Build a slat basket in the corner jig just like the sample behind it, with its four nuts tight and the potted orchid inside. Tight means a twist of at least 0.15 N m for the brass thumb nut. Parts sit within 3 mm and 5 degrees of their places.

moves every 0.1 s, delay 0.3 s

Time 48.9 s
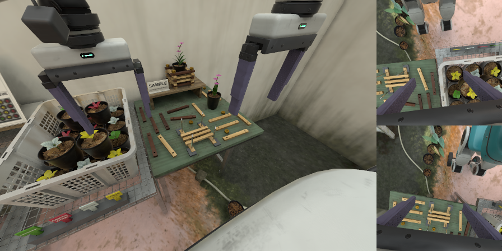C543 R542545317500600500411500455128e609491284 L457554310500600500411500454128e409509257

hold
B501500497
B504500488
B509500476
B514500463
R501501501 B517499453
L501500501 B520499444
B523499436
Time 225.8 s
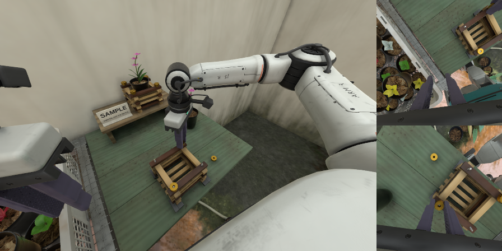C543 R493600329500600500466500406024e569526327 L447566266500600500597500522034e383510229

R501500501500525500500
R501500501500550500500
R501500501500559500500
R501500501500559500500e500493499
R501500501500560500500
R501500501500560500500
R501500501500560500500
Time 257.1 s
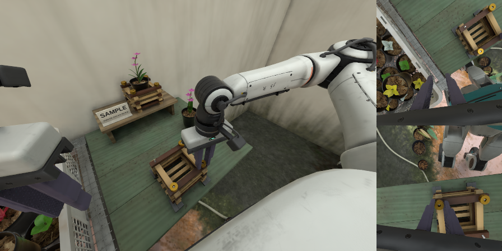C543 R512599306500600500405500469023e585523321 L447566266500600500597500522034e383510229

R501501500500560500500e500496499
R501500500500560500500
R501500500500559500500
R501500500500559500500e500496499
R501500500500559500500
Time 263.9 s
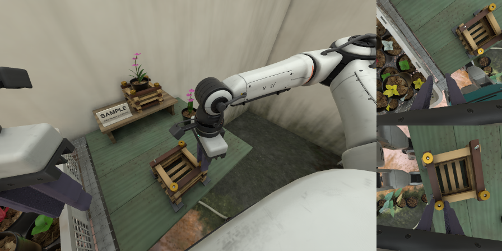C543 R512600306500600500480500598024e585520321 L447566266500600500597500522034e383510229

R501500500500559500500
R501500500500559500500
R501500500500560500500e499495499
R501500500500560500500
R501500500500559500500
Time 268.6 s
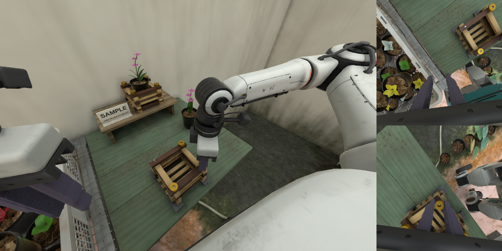C543 R512600306500600500485500401024e586524322 L447566266500600500597500522034e383510229

R500501500500560500500
R500501500500560500500
R500501500500560500500
R501501500500559500500e500497500
R501501500500559500500
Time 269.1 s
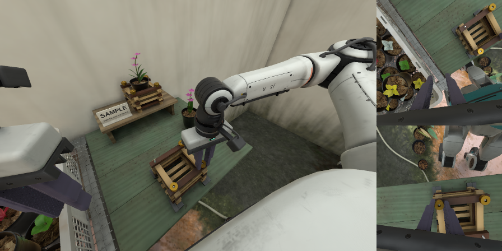C543 R512600306500600500405500469024e585523321 L447566266500600500597500522034e383510229

R501501500500559500500e500496499
R501501500500559500500
R501501500500560500500
R501501500500560500500e500496499
R501501500500559500500
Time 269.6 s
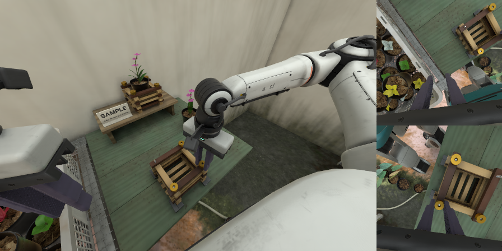C543 R512600306500600500431500572024e585521321 L447566266500600500597500522034e383510229

R501501500500559500500
R501501500500560500500e500496499
R501501500500559500500
R501501500500559500500
R501501500500560500500e499495499
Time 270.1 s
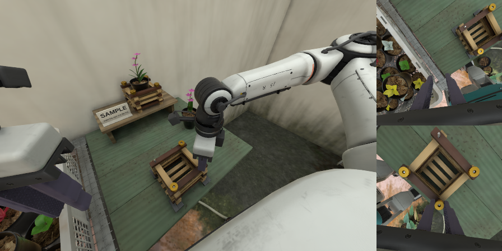C543 R512600306500600500535500593024e585520321 L447566266500600500597500522034e383510229

R501501500500559500500
R501501500500559500500
R501501500500560500500e499497499
R500501500500559500500
R500501500500556500514
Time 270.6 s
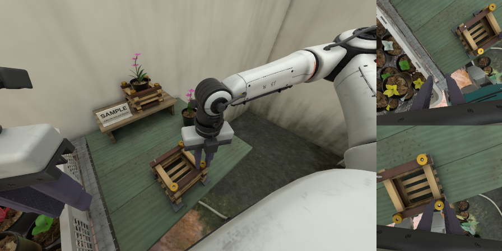C543 R512600306500600500600500509024e585518320 L447566266500600500598500522034e383510229

R500501500500543500508e498495499
R500501500500526500500
R500501500500508500500
R500500500500490500500
R500499500500468500500
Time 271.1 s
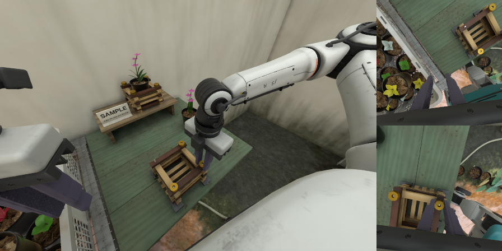C543 R512600306500600500565500424027e584516320 L447566266500600500597500522034e383510229

R500500500500450500500
R500500500500442500500e500501500
R500500501501441500500
R500500500501441500500
R500500500500440500500
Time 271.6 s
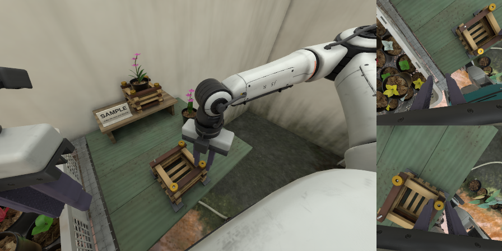C543 R513601306500600500594500465032e585517320 L447566266500600500597500522034e383510229

R500500500500440500500e501502500
R500500500500441500500
R500500500500441500500
R500500501500441500500
R500500500500441500500e500501500
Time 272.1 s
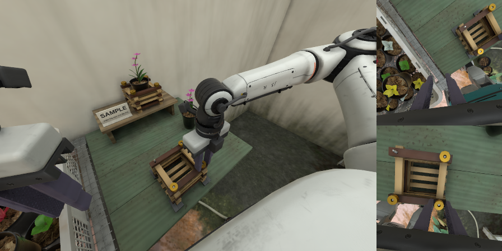C543 R513600306500600500572500569032e585518320 L447566266500600500597500522034e383510229

R500500500500441499500
R500500500500441499500
R500500500500441500500
R500500500500441500500e501502500
R500500500500440500500
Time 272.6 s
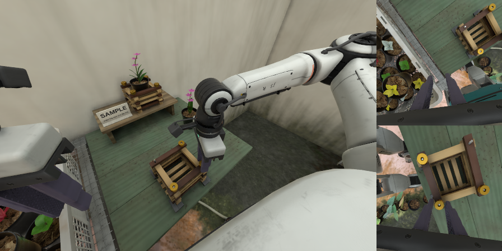C543 R512600306500600501469500595032e585520321 L447566266500600500597500522034e383510229

R500500500500440500500
R500500500500441499500e500502501
R500500500500441499500
R500500500500441499500
R500500500500441500500e500501500
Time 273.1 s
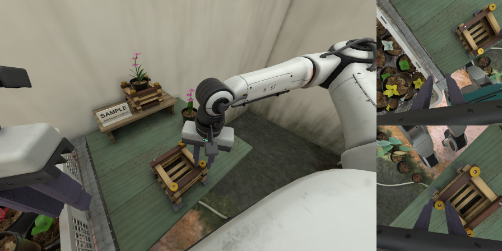C543 R513600306500600500401499513032e586523321 L447566266500600500597500522034e383510229

R500500500500441500500
R500500500500441500500
R500501500500444499468e499502501
R500500500500463500500
R500500500500483500500
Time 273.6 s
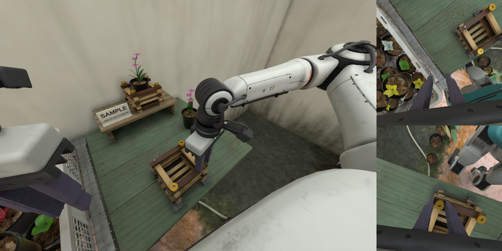C543 R512600306500600500445500416032e586524321 L447566266500600500597500522034e383510229

R500500500
R500500500500499500500
hold
hold
hold
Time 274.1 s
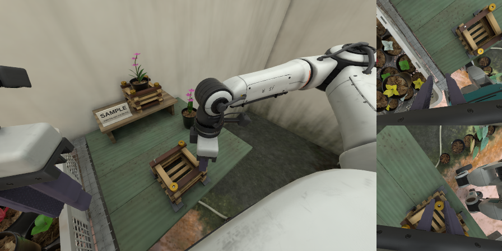C543 R513600306500600500489500401024e585525322 L447566266500600500597500522034e383510229

hold
R500500500500525500500
R500500500500550500500e499498500
R500500500500558500500
R500500501500559500500e499495499
R500500501500559500500
R500500501500559500500
R500500501500560500500e500497500
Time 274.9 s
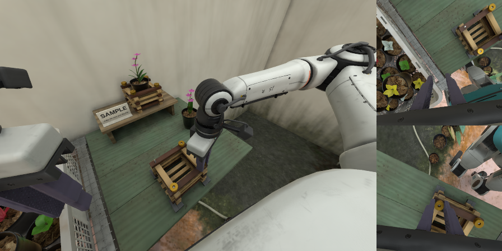C543 R513601306500600500436500423024e585525322 L447566266500600500598500522034e383510229

R500500501500560500500
R501500501500559500500
R501500501500559500500e500497499
R501500501500560500500
R501500501501560500500e500495499
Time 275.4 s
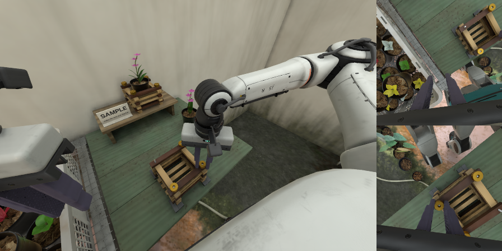C543 R512601306500600500403500525024e585523322 L447567266500600500598500522034e383510229

R501500501500559500500
R501500501500559500500
R501500500500560500500e499496499
R501500500500559500500
R501500500500559500500e499493498
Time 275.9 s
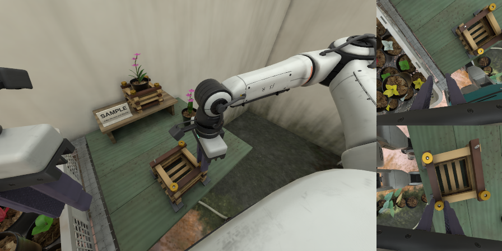C543 R512601306500600500480500598024e585521321 L447567266500600500597500522034e383510229

R501500500500559500500
R501500500500559500500
R501500499500560500500
R501500499500560500500e499495499
R501500499500559500500
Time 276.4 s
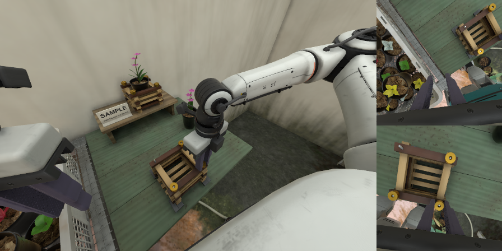C543 R512600306500600500580500560024e585518321 L447566266500600500597500522034e383510229

R501500499500559500500
R500500499500557500514e499496500
R500500499500543500508
R500500500500526500500
R500500500500507500500
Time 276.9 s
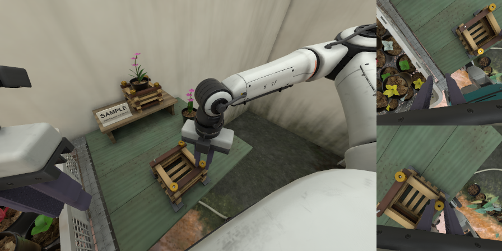C543 R513600306500600501589500454024e584517320 L447566266500600500597500522034e383510229

R500500500500490500500
R500500500500468500500e501501500
R500500500500450500500
R500500500500442500500e502502500
R500500500500441500500
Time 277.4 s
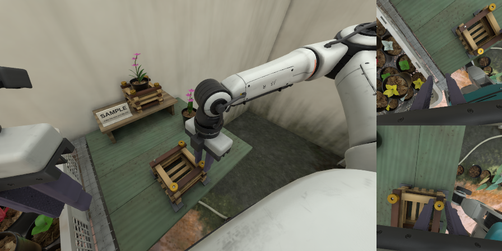C543 R513601306501600500567500425032e584516320 L447566266500600500597500522034e383510229

R500499500500440500500
R500500500500440500500e501502500
R500500500500441500500
R499500500500441500500
R500500500500441500500
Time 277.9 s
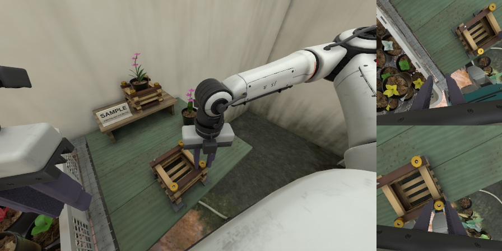C543 R513600306500600501598500520032e585518320 L447566266500600500597500522034e383510229

R500500501500441499500e500502501
R500500500500441500500
R500500500500441500500
R500500500500441500500e500501500
R500500500500441499500
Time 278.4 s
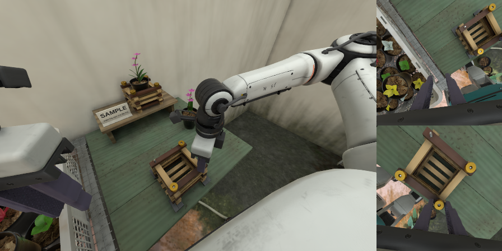C543 R512600306500600501524499597032e585520321 L447566266500600500597500522034e383510229

R500500500500440499500
R500500500499440500500
R500500500499441500500e501502500
R500500500500441500500
R500500500501441500500
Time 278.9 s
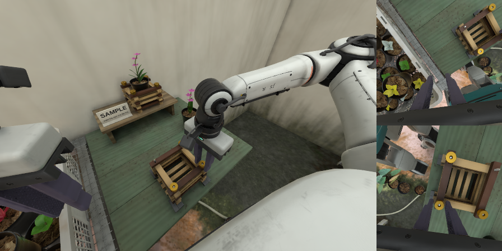C543 R512600306500600501423500563032e585522321 L447566266500600500597500522034e383510229

R500500500500441500500e499500500
R500500500500441499500
R500500500500441499500
R500501500500441500500
R500500500500444500468e500501500
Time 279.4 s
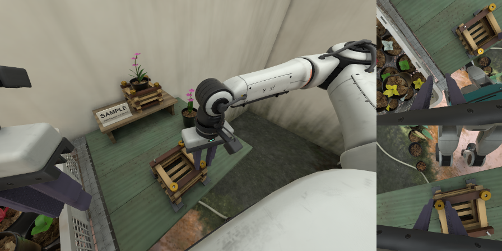C543 R512600306500600500409500458032e586523321 L447566266500600500597500522034e383510229

R500500500500462500500
R500500500500483500500
R500500500500495500500
hold
hold
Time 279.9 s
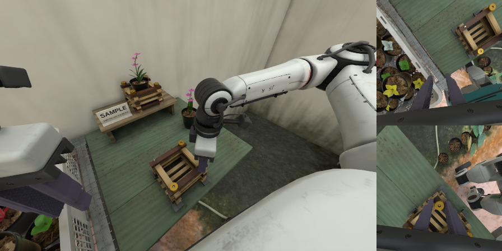C543 R512600306500600500485500401032e585524322 L447566266500600500597500522034e383510229

hold
hold
R500500500500525500500
R500500500500550500500
R500500500500558500500e500497500
R500500500500559500500
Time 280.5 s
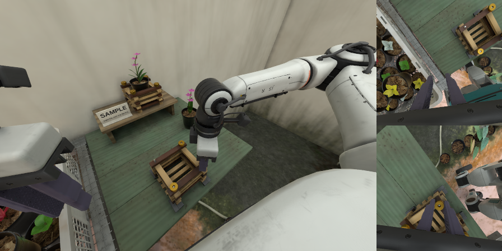C543 R512600306500600500485500401024e585524322 L447566266500600500597500522034e383510229

R500500501500559500500e500495499
R500500501500559500500
R500500501500559500500
R500500501500560500500e500495499
R501500501501560500500
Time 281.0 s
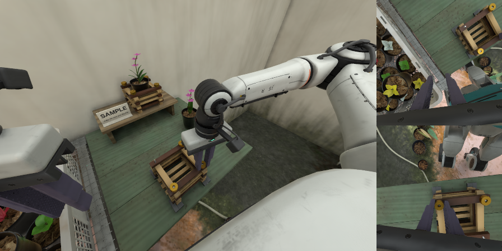C543 R512601306500600500405500469024e585523322 L447566266500600500597500522034e383510229

R501500501501559500500
R501500501500559500500
R501500501500559500500e500496499
R501500500500559500500
R501500500500560500500
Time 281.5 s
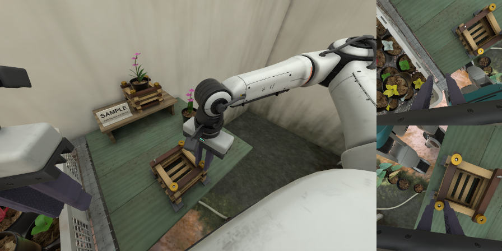C543 R512600306500600500431500572024e585522321 L447566266500600500597500522034e383510229

R501500500500560500500e500496499
R501500500500559500500
R501500500500559500500
R501500500500560500500e500495499
R501500500500560500500
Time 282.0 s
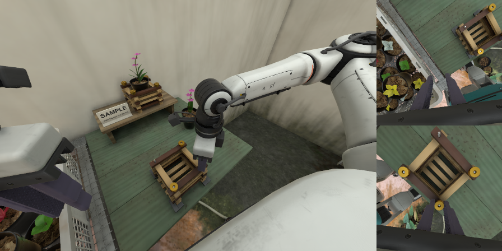C543 R512601306500600500535500594024e585520321 L447566266500600500597500522034e383510229

R501500500500558500500
R500500500500553500500
R500500501500547500500e499495499
R501500501500542500500
R501500500500539500500
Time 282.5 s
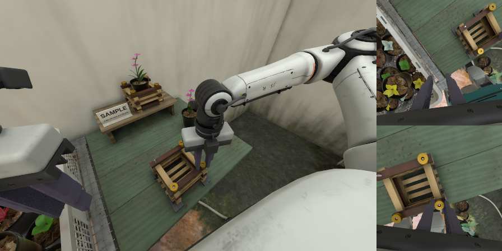C543 R512601306500600500599500512024e585519321 L447566266500600500597500522034e383510229

R500500499500536500500
R500500500500533499500
R501500500500531499500e498494499
R500500500500528500500
R500500500500517500500
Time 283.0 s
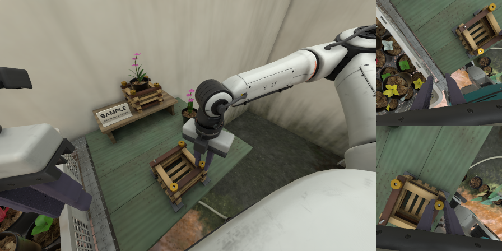C543 R512601306500600500582500442024e585517320 L447566266500600500597500522034e383510229

hold
hold
R500500500500500500515
R500500500500500500511
hold
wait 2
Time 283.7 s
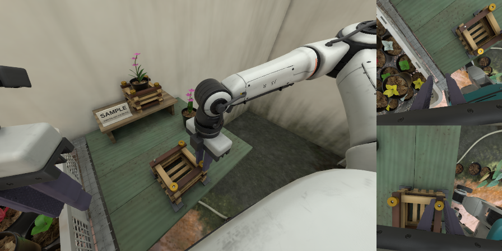C543 R512601306500600500559500419024e584516320 L447566266500600500597500522034e383510229

hold
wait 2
R500500500500476500500
R500500500500453500503
R500500500500445500500e501504501
R500500500500444500500
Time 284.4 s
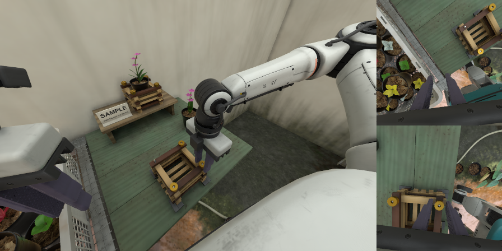C543 R512601306500600500563500422035e584516320 L447566266500600500597500522034e383510229

R500500500500443500500
R500500500500443500494e501502500
R500500500500444500500
R500500500500444500500
R500500500500444500504e501502500
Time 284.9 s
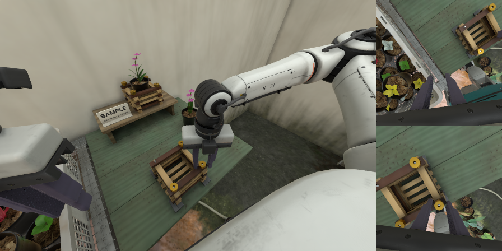C543 R512601306500600500599500516038e585519321 L447566266500600500597500522034e383510229

R500500500500444500500
R500500500500443500500
R501500500500447500468
R500500500500465500500e500500500
R500500500500484500500
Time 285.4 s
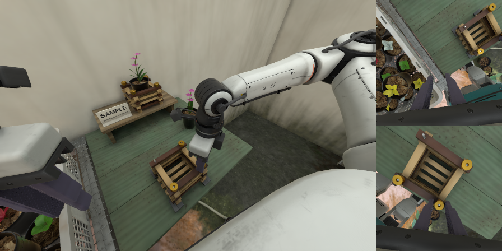C543 R512600306500600500534500594032e585520321 L447566266500600500597500522034e383510229

R500500500500494500500
R500500500
hold
hold
R500500500500521500500
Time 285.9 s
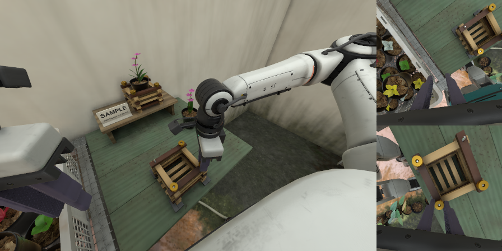C543 R513601306500600500490500600023e585521321 L447566266500600500597500522034e383510229

R500500500500543500500
R500500501500552500500e498494499
R500500501500553500500
R500500502500553500500
R500500501500553500500
R500500501501552500500
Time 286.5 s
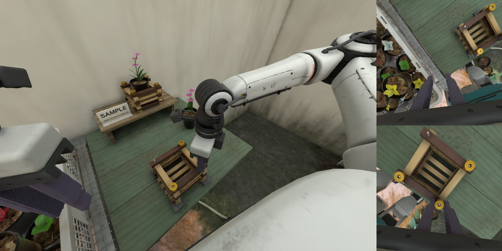C543 R513601306500600500548500588024e585520321 L447566266500600500597500522034e383510229

R501500501501551499500e498495500
R501500500500549500500
R501500500500546500500
R501500500500542500500e499495499
R501500500500539500500
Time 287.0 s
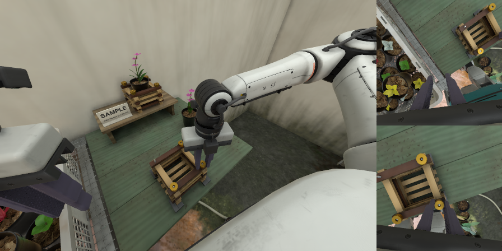C543 R512601306500600500600500510024e585519321 L447566266500600500597500522034e383510229

R501500500500536499500
R501500500499533499500
R501500500500531500500
R501500499500527500500e501496499
R501500499500516500500
